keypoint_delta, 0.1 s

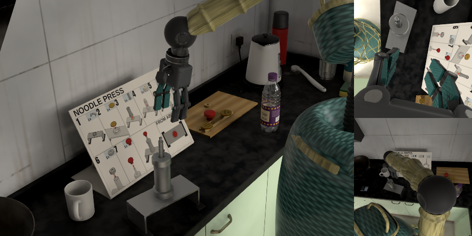R -40 666 1272, -16 99 1, -65 -11 76, 65. Base. Camera 1770, -1 48 88, 100 3 0

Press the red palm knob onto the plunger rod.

R524512543471501501493492515 B500500500
